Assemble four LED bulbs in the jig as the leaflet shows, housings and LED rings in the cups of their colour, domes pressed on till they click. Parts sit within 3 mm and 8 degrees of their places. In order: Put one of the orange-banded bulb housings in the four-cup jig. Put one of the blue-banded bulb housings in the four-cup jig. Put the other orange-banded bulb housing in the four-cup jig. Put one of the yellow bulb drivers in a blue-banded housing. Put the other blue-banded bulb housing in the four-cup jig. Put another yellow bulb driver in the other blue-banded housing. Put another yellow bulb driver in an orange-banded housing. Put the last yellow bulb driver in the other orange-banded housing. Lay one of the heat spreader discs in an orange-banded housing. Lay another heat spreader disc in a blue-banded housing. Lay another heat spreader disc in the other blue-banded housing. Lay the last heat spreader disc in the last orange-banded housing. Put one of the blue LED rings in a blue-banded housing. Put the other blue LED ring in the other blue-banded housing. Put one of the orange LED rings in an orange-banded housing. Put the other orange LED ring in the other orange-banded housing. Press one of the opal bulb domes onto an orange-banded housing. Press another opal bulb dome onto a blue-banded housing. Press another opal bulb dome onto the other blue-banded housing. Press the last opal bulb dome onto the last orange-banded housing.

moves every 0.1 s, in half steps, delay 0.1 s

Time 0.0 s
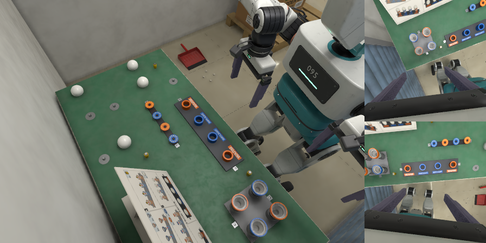C558 R552648374500600500466500594128e546593448 L593638297500600500466500594128e662589274

hold
R500494500 L500494500
R500480500e500482500 L500480500e500482500
R500464500e500464500 L500464500e500464500
R500454500e500456500 L500454500e500456500
R500452500e503456499 L500450500e499456502
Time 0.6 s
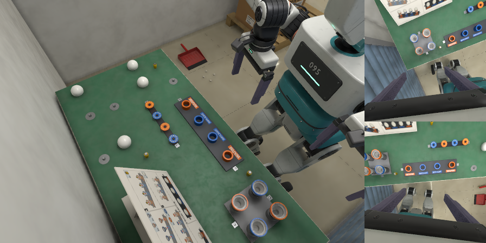C558 R552641374500600500466500594128e546586448 L593631297500600500466500594128e662583274

R500456500e501458498 L500456500e499458502
R500462500e500462500 L500464500e500460500
R500474500e497466501 L500474500e501466496
R500490500e497480501 Le501482496
hold
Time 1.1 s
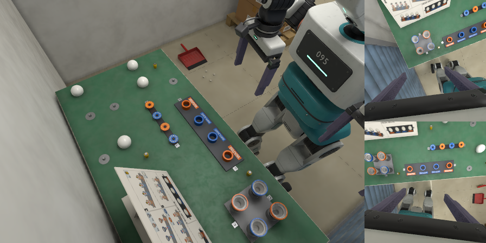C558 R552632374500600500466500594128e546577448 L593622297500600500466500594128e662573274

hold
hold
hold
B500500499
B500500492
B500500481
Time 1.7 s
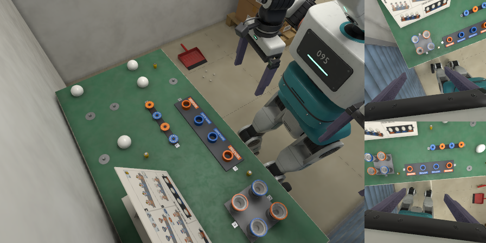C558 R552632375500600500466500594128e547577449 L593622297500600500466500594128e661573274

B500500468
R499500502 B500500456
R499500502 L498500501 B500500446
B500500438
R500500502 L500498502 B500500432
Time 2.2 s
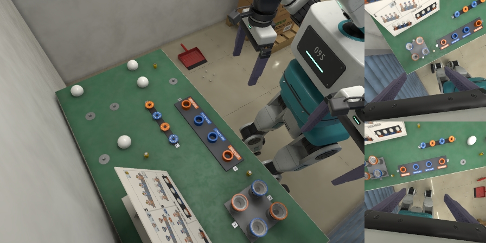C558 R550632389500600500482500598128e558577466 L578622306500600500482500598128e639573272

B500500428
B500500427
B500500427
B500500430
B500500436
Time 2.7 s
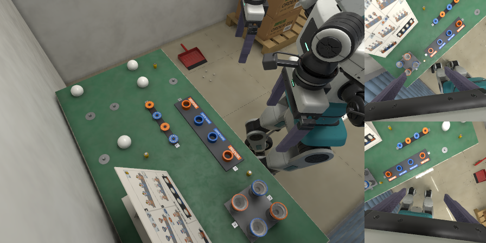C558 R552632416500600500510500600128e581577487 L556622328500600500510500600128e605573278

B500500443
B500500452
B500500463
B500500475
R499500498 B500500487
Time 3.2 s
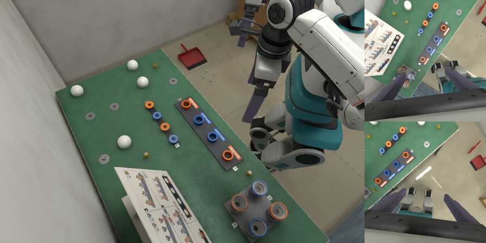C558 R557632432500600500528500596128e597577496 L544622345500600500528500596128e586573286

L501500498 B505500495
R499500498 B517500496
B532500493
L492504502 B545500489
R494502502 B552499487
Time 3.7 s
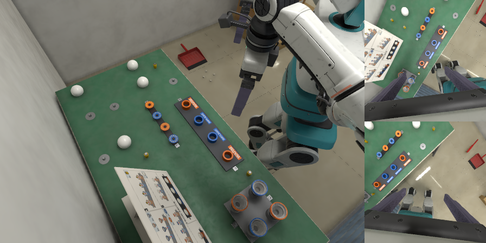C558 R549632437499600500531500595128e587577500 L534622351500600500531500595128e571573291

B552499487
B545499488
B534500491
B520500495
B506500501
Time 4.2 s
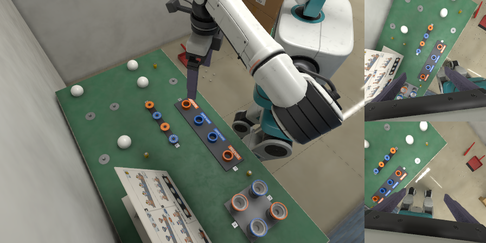C558 R527632449500600500535500594128e570577509 L508622363500600500535500594128e546573301

B500500508
B501500518
B505500528
B507500538
L499500498 B509500546
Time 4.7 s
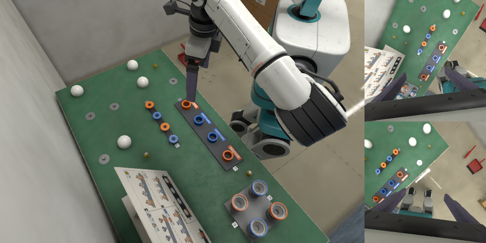C558 R523632444500600500529500596128e560577506 L510622357500600500529500596128e553573297

R501500498 B511501554
R500500498 B512501561
B513501567
L502500498 B513501572
B514501575
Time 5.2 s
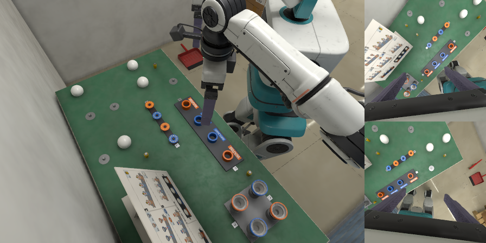C558 R510632424500600500506500600128e531577492 L518622337500600500506500600128e575574287

B514501577
B514501578
B514501577
B514501575
B514501573
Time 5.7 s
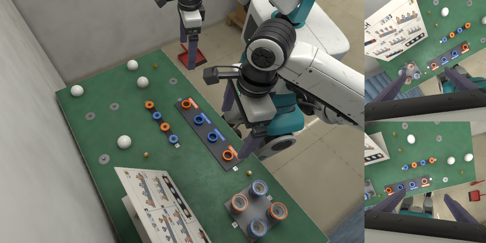C558 R502632396500600500476500597128e501577467 L535622314500600500476500597128e604574284

B513500569
B512500563
L499500502 B510501556
B509501549
B507500541
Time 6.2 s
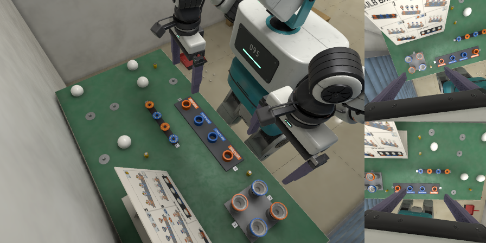C558 R501632371500600500453500588128e484577441 L554622300500600500453500588128e627574288

B506500531
B504500521
B502500512
R499500502 L497500501
hold
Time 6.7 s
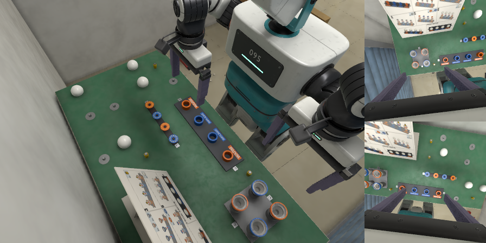C558 R503632362500600500445500584128e480577433 L561622297500600500445500584128e634573290

hold
hold
hold
R482492498499500502460 L517512504500500500460
R462488497498498503460 L534524506499500497460
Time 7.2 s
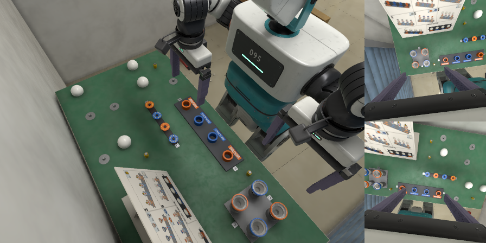C558 R501631362499600500445500584128e480577433 L562623297500600500445500584128e635574290

R439498494497496505460 L552536507499500497460
R419512493496496507500 L566548509499500497460
R406522491496496507500 L576556511500500496465
R403526492495496508460e485520512 L577556509
R429520495496498507460 L555542507
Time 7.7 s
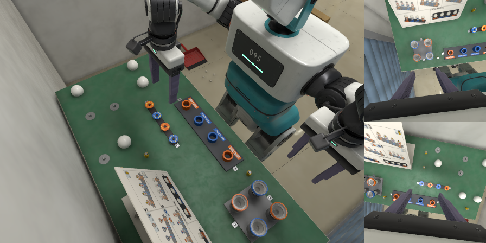C558 R479635360494600496442500581067e476582437 L580636300502600500445501584068e647596284

R460512496497498505463 L533526504500500496500
R471510498 L525518502
R473510497498500503500 L522516500e510528499
R476510496 L522516500e519520507
R475508498498498503500 L522516502e520512513
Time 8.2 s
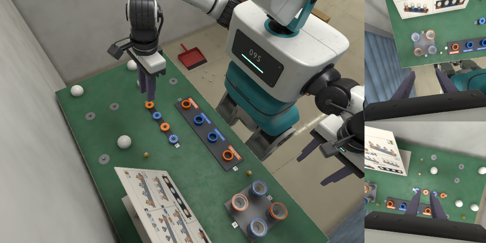C558 R470638359492599494441500581030e474585438 L588642300504600500445502584068e651607283

R472510499 L522516502499500497500e520508513
R471512498 L522518500e530504519
R469516497498498503500 L522524495e542496532
R466520497 L523530491e548486543
R463522498498498503500 L524530492
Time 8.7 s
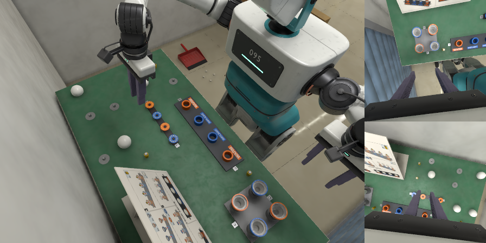C558 R461642359490599492440500580030e473588438 L594648300505600500445503584068e660607290

R462522497498498503500 L524530492
R456532495497498505500 L503526481e521482526
R442554494497498505500 L462516456500500504500
R435576494497498505500 L433522442
R442590494497498505500 L430544446500500504500
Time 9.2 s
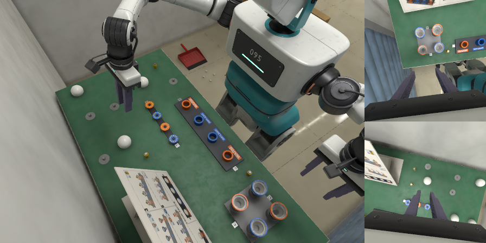C558 R447655357486598489438500579030e470595438 L589655291503600500445502584068e659607289

R460590496 L443568459500500504500
R477578499498498503500 L462584473500500504500
R488564500e493524503 L475590484
R496548500e497512501 L487582491
R498528499e499508502 L495566497
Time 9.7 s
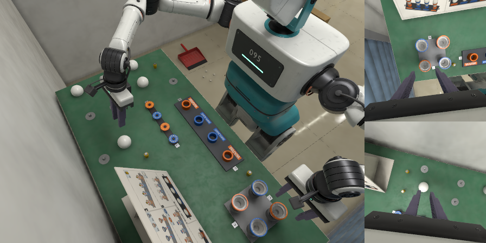C558 R441675357485598488437500578030e467604438 L579677284501600501445500584068e653612284

R500512500 L498546499
R502502501 L500526500
L500510500499500502500
L500502500
hold
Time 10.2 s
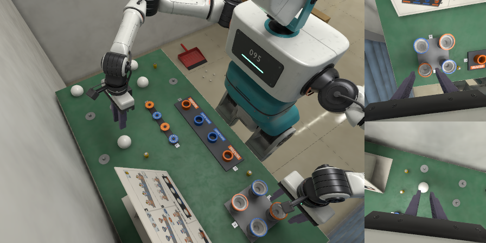C558 R441676357484598488437500578030e467605438 L579684284500600500445500584068e654611284

hold
hold
L498516499
L498532499
L501538498
L500536500
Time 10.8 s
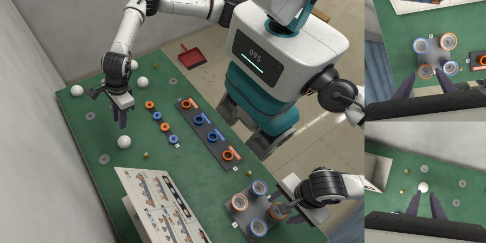C558 R441676357484598488437500578030e467605438 L579690283500600500445500584068e653612283

L500524500
L500514500
hold
hold
L500498500499500502460
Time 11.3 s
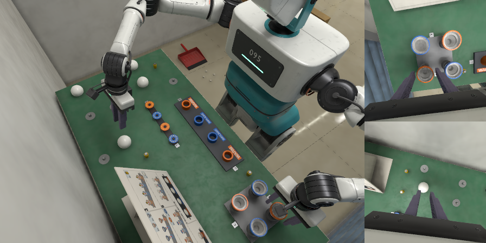C558 R441676357484598488437500578030e467605438 L579694283500600500445500584068e652613283

L500500500500500500460
L501500498500500500460
hold
L500500500500500500460
L500500500500500500490
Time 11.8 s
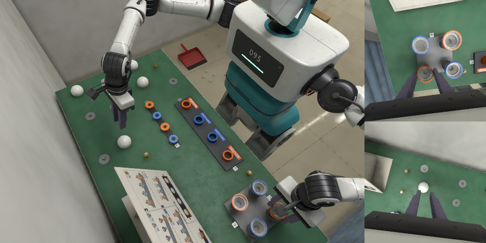C558 R441676357484598488437500578030e467605438 L579694283500600500445500584053e653612283

L500500500500500500490
L500500500500500500490
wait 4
L500496500
L500490500498500499500
L500470500
L499450502
L497436508
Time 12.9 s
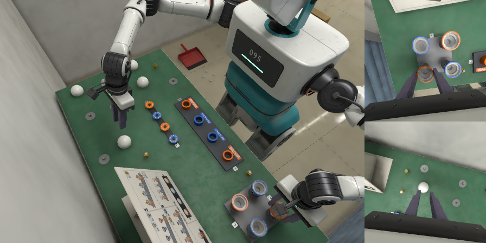C558 R441676357484598488437500578030e467605438 L579689283500600499445501584053e653611284

L491430518
L475432539
L462442559
L455462573
L449484583e376584453
